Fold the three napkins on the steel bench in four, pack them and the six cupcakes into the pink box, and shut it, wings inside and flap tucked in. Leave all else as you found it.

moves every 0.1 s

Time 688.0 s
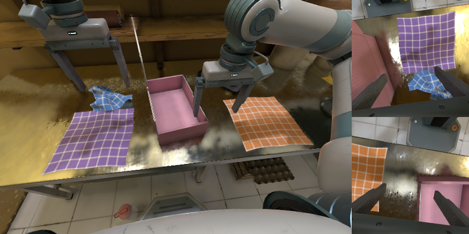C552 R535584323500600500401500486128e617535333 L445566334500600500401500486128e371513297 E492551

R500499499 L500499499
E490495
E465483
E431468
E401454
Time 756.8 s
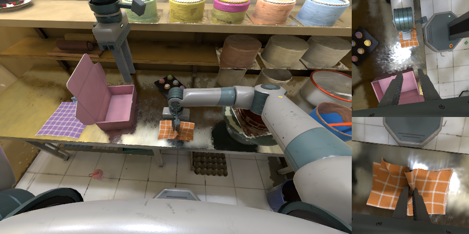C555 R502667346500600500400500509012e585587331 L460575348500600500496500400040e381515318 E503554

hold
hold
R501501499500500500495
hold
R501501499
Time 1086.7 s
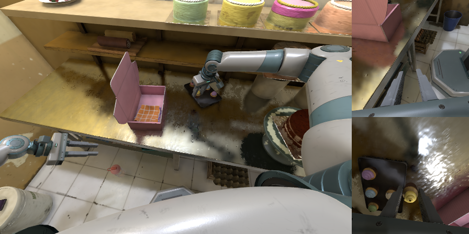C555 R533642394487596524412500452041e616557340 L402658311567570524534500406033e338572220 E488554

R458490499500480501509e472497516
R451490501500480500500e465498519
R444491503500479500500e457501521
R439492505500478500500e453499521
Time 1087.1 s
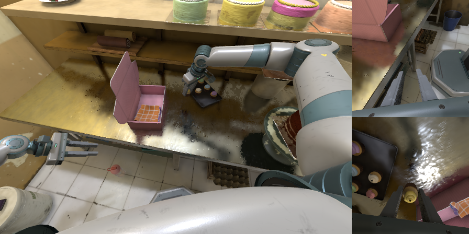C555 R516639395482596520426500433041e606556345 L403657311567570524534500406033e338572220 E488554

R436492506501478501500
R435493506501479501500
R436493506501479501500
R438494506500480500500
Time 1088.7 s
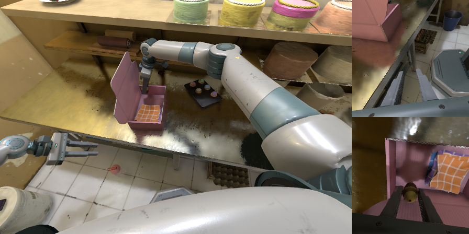C555 R453640401473596501493499400041e543562353 L403658310567570524534500406033e339572220 E488554

R489518500
R490522500
R491523500
R493522500
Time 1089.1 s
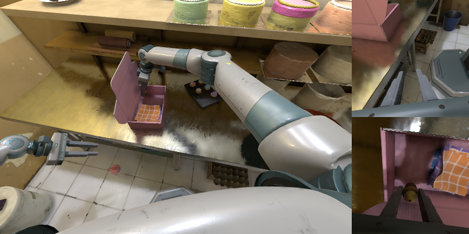C555 R449648401473596502493500400041e537567351 L403658310567570524534500406033e339572220 E488554

R495519500
R497514500
R498508499
hold
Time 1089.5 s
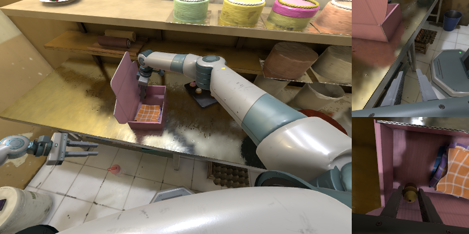C555 R447653401473596502493500400041e533571349 L403658310567570524534500406033e339572220 E488554

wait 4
R502498499
hold
hold
R501502499
R499507500
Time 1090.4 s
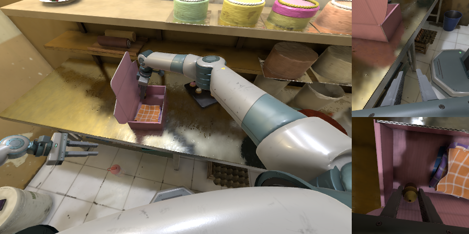C555 R447653401473596502493500400041e533571349 L403657310567570524534500406033e339572220 E488554

R498512499
R497513500
R497512499
R498509499
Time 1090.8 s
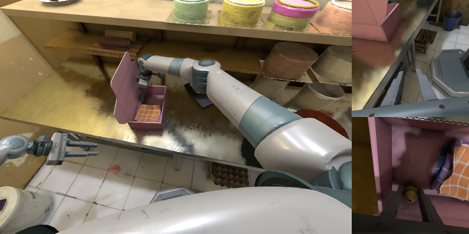C555 R446658402473596502493500400041e530574348 L403658310567570524534500406033e339572220 E488554

R500506498
R501503499
hold
hold
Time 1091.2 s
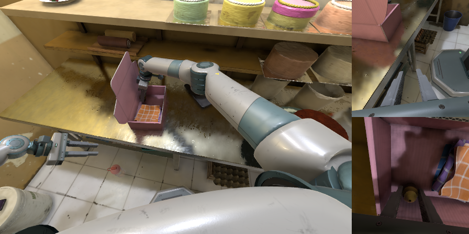C555 R446660402473596502493500400041e529575347 L403657310567570524534500406033e339572220 E488554

hold
R501499498500500500511
hold
hold
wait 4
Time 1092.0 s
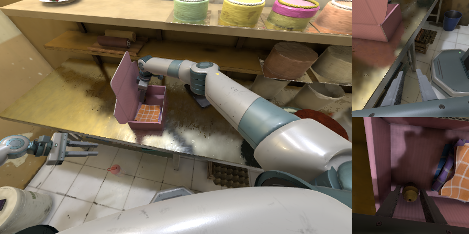C555 R446660402473596502493500400052e529575347 L403658310567570524534500406033e339572220 E488554

hold
R501498499
R502495499
R503492499
R505486499
R506481498e506488505
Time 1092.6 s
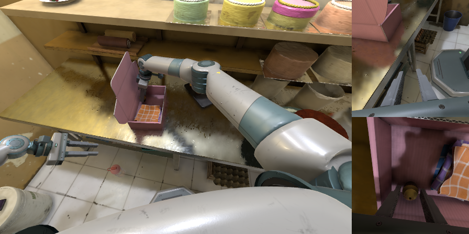C555 R446657402473596502493500400052e530574348 L403658310567570524534500406033e339572220 E488554

R508477498e508485507
R509476498
R511475497
R513474497
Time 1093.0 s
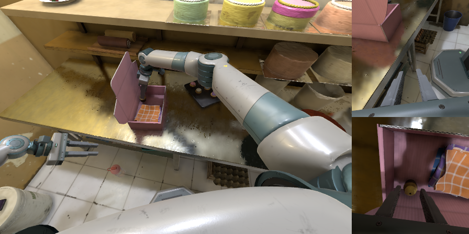C555 R449649401473596502493500400052e535569350 L403658310567570524534500406033e339572220 E488554

R515473496
R517472496500500500503
R515476496
R513480497
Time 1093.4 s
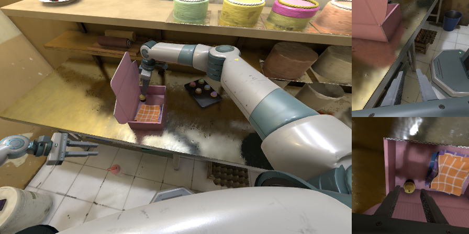C555 R454641400473596502493500400055e543564353 L403658310567570524534500406033e339572220 E488554

R508488497
R505494498
hold
hold
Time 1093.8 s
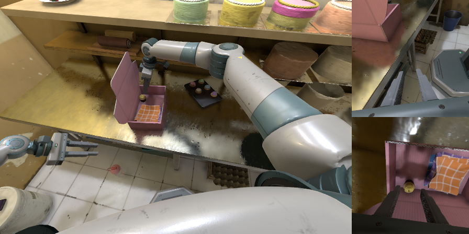C555 R455639400473596502493500400055e545562353 L403658310567570524534500406033e339572220 E488554

hold
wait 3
R506498498500502500500
R511497497500503500500
R517496496500505500500
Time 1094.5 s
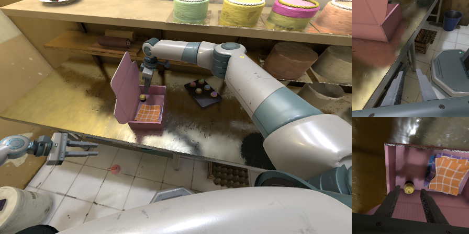C555 R457639400473596503491500400055e547562354 L403658310567570524534500406033e339572220 E488554

R520496495500506500500e521494502
R523495494500507500500
R526495494500508500500
R528495494499509501500
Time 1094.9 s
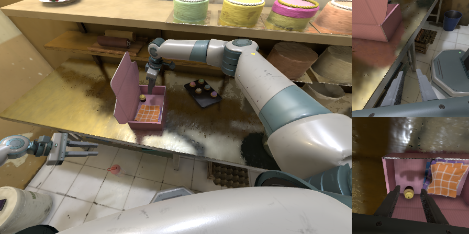C555 R464637398473596505482500402055e556560355 L403658310567570524534500406033e339572220 E488554

R530496493499510500500
R532496493500511500500
R533496493500511500500
R534497493500512500500e532494498
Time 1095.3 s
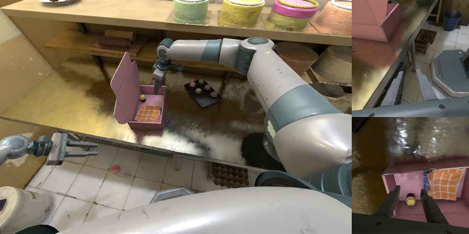C555 R475637397474596509470500405055e567558355 L403658310567570524534500406033e339572220 E488554

R536498493500512501500e534493497
R540499494501514501500
R545500495502515502500
R550501496503517503500
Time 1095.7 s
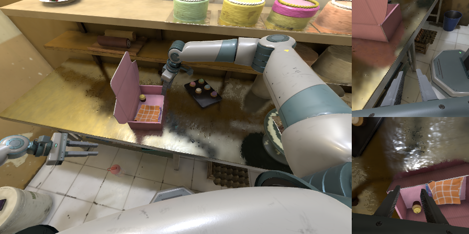C555 R488636395475596515454501411055e581556353 L403657310567570524534500406033e339572220 E488554

R554501497505518504500
R557502497506519505500
R558503498507520506500
R558503499507521506500e553505477
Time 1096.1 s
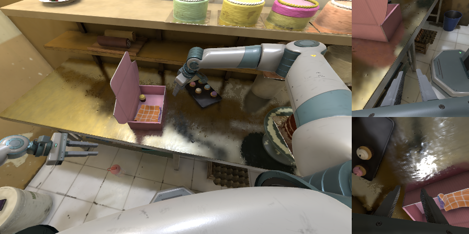C555 R506637395473592527435504424055e600557347 L403657310567570524534500406033e339572220 E488554

R558503501507522506500
R555502502507522505500
R552503503507522505500
R547503504507521504500
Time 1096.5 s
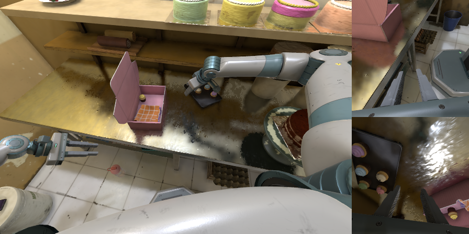C555 R525638396477588541418505444055e616560339 L402657311567570524534500406033e338572220 E488554

R541504506506520504500
R535504508506520503500
R530504510505520503500e507509493
R527505513505520502500e504507496
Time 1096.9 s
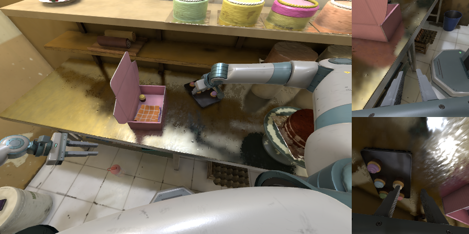C555 R536640399484584552407504465055e624563334 L402657311567570524534500406033e338572220 E488554

R525505516505520502500
R525507518505521501500
R524507520504521501500
R523507521504521502500
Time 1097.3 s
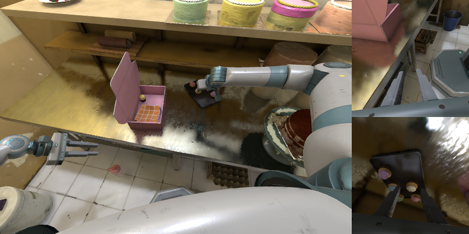C555 R544643406496581558401504488055e623567334 L402658311567570524534500406033e338572220 E488554

R522507522504521502500
R520506522505520501500
R519506521504518501500
R516505519504516501500e486507508
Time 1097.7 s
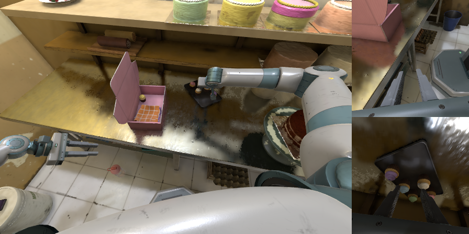C555 R551645413508579561401502511055e620571335 L402658311567570524534500406033e338572220 E488554

R515505517503514501500
R511504513503512501500
R509502510502509501500
R506501506
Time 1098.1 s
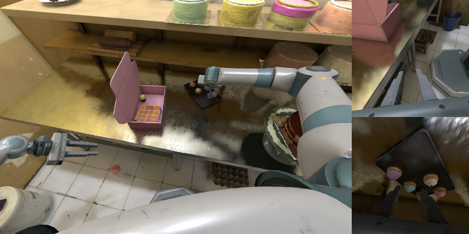C555 R555646418516577562403500525055e616572337 L403657311567570524534500406033e339572220 E488554

R504500502501502500500
hold
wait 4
R500500499
hold
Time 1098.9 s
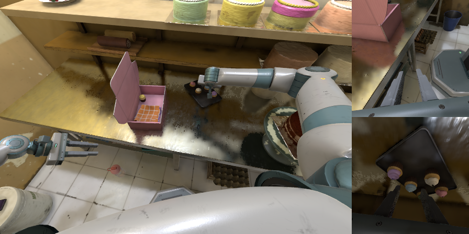C555 R555647418517577562403500526055e616572337 L402657311567570524534500406033e338572220 E488554

hold
R501504503
R502509507
R503515511
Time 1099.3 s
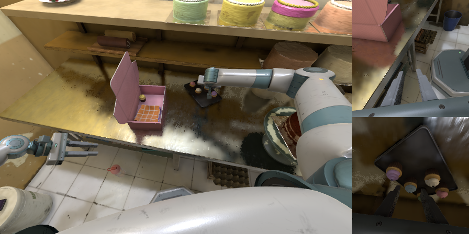C555 R555649420517577562403500526055e615573337 L402657311567570524534500406033e338572220 E488554

R504517513
R504518514
R505517513500500500500
R504514511
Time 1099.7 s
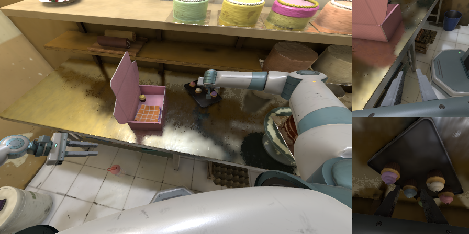C555 R556655425517577562403500526055e613576338 L403657311567570524534500406033e338572220 E488554

R503511509
R502509507
R503508506e494501503
R503506504
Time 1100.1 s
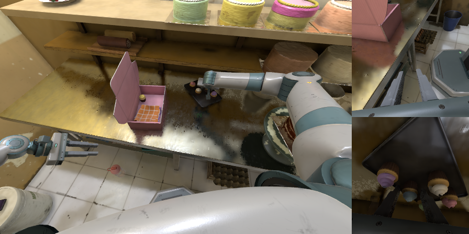C555 R557659427517577562403500526055e611578338 L403657311567570524534500406033e338572220 E488554

R502504503
hold
R501500500
hold
hold
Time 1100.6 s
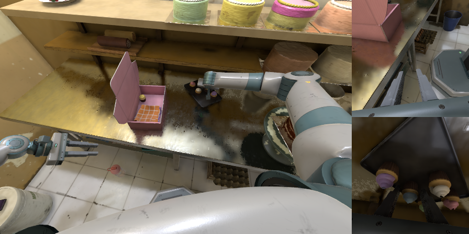C555 R557659428517577562403500526055e610578339 L402657311567570524534500406033e338572220 E488554

R501499500500500500497
R501499500500500500496
hold
R500499499500500500497
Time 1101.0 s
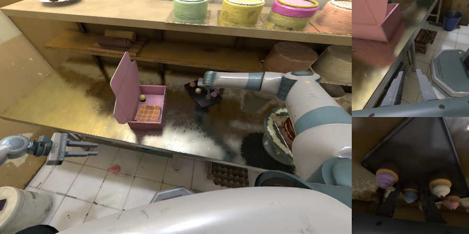C555 R557659428517577562403500526048e610578339 L402657310567570524534500406033e338572220 E488554

hold
R500499499500500500497
hold
R501499499500500500497
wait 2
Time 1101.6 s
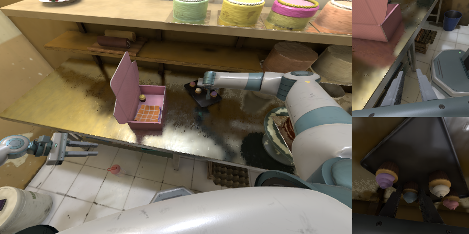C555 R557659428517577562403501526044e610578339 L403657311567570524534500406033e338572220 E488554

R501499499500500500496
R501499499500500500509
R501499499500500500497
R501499499500500500496
R501499499500500500509
R501499499500500500497
R501499499500500500496
R501499499501500500509
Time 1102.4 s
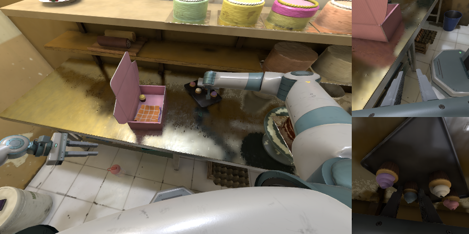C555 R557659428517577562403501526040e610578339 L403657311567570524534500406033e338572220 E488554

R501499499501500500497
R500500499500500500496
R500500499500500501509
R500500499500500501497
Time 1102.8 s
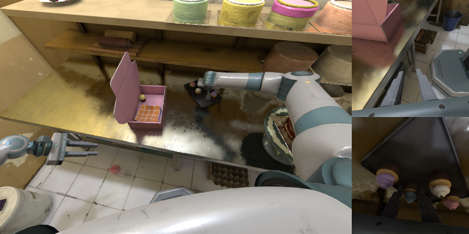C555 R557659428517577562403501526039e610578339 L402657311567570524534500406033e338572220 E488554

hold
R501500500500500500496
R501499500500500500509
R501499500500500500510
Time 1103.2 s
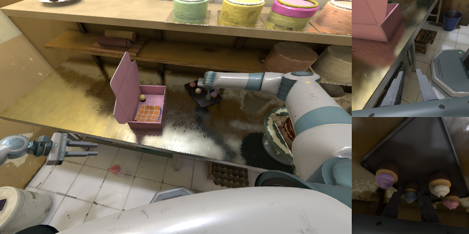C555 R557659428517577562403500526047e610578339 L402657311567570524534500406033e338572220 E488554

R501499499500500500503
R501499499
hold
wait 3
R500497498
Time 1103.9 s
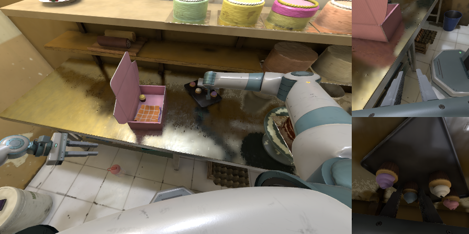C555 R557659428517577562403500526042e610578339 L403657311567570524534500406033e338572220 E488554

R500494497
R500491496
R500490495
R499490495
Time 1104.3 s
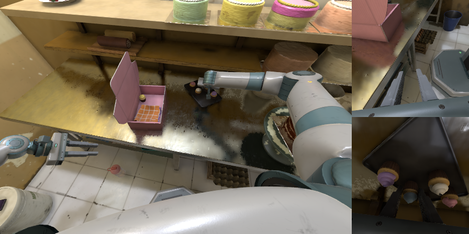C555 R557657427517577562403500526042e611577338 L403657310567570524534500406033e338572220 E488554

R499492496
R500494497
hold
hold
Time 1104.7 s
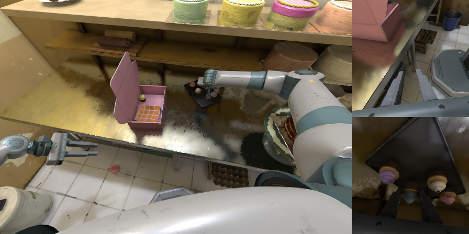C555 R556656426517577562403500526042e612577338 L402657310567570524534500406033e338572220 E488554

hold
R500496497
R499493494
R498489490
R497486487500499500500
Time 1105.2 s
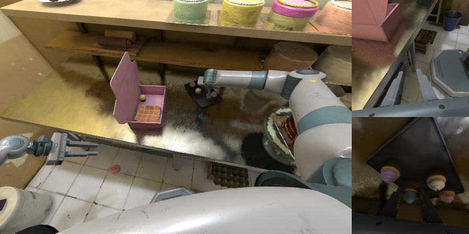C555 R556654425517577562403500526042e613576338 L403657310567570524534500406033e338572220 E488554

R496484485
R496484484500498500500
R496484484
R496485483500498500500e507491498
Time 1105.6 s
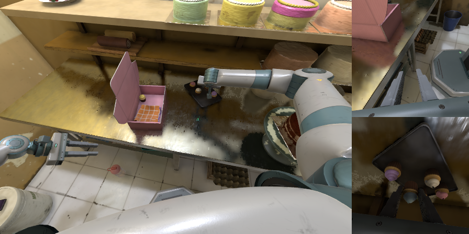C555 R555649420516577562403500524042e615574337 L402657311567570524534500406033e338572220 E488554

R494485483500498500500
R493486482500497500500
R491488482500496500500
R490489481500494500500
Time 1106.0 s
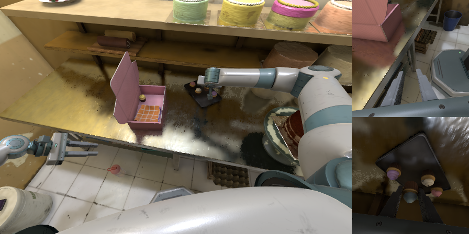C555 R552644414514576563402500521042e618571336 L402657311567570524534500406033e338572220 E488554

R488490481500491500500
R485489480500488500500
R482490480500486500500
R480490480500485500500
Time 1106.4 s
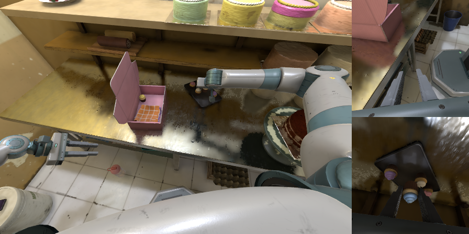C555 R547641408506576564400501509042e621570335 L402657311567570524534500406033e338572220 E488554

R478492481499485500500e505493498
R475492482499484500500e502493500
R473493483500484500500e501494501
R469494484500483501500e498497502
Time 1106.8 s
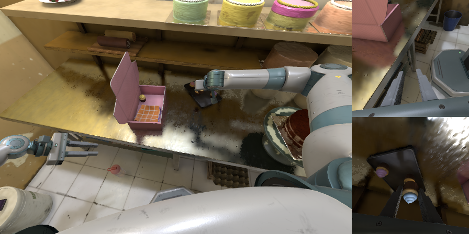C555 R539638402494577564400501490042e622568334 L402658311567570524534500406033e338572220 E488554

R462495486500481501500e494497505
R454494488500479501500e487498509
R445495489500478500500e481497514
R439495490500477500500e475498517
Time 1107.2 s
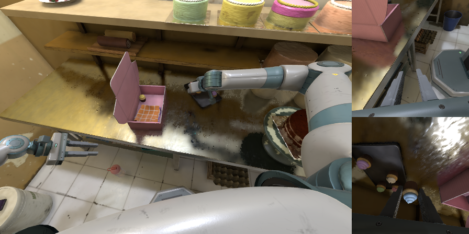C555 R524637398479577561405500468042e619567336 L402657311567570524534500406033e338572220 E488554

R436495492500476500500e470497519
R434495492500476500500e467495520
R435495493500477501500e464494520
R437496494500479501500e461494520
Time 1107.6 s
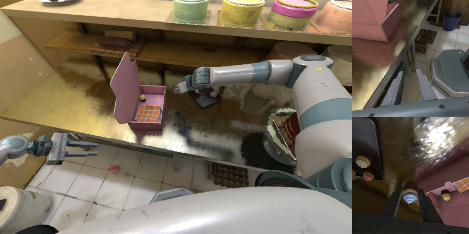C555 R502636395464577553418501443042e608565343 L403658311567570524534500406033e339572220 E488554

R442497495500482501500
R447498496500484500500
R452499496500487500500
R456499497500489500500
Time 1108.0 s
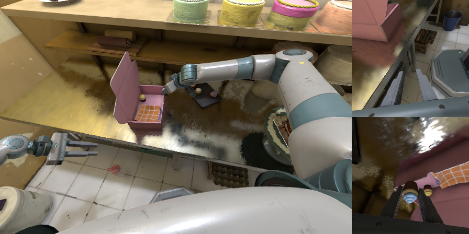C555 R483635394454577544431500428042e596564348 L403657310567570524534500406033e339572220 E488554

R459500498500490501500
R461501498500490501500e466497510
R463502498500491501500
R465503498500492500500
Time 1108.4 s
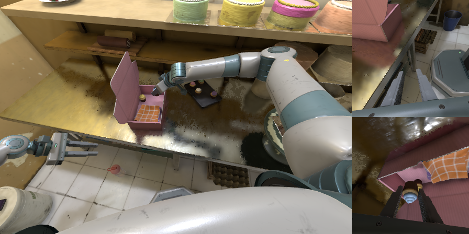C555 R469636393449577539439500420042e585563352 L403657310567570524534500406033e339572220 E488554

R469504499500494500500
R472505499500495500500
R477506499
R481507499501498500500
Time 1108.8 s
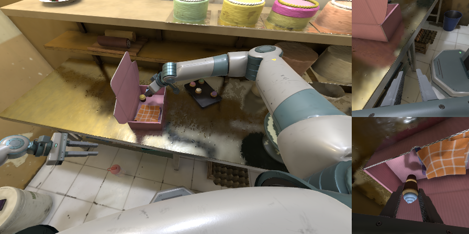C555 R459638393447577535445500417042e576564353 L403658310567570524534500406033e339572220 E488554

R484510498
R486513499
R487516498
R489518499500500501500
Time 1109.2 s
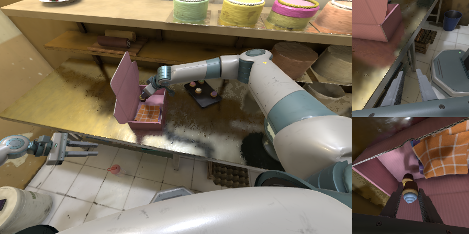C555 R454642393447577535445500416042e571568353 L403657310567570524534500406033e339572220 E488554

R492516498e488511499
R495513499
hold
R499503498
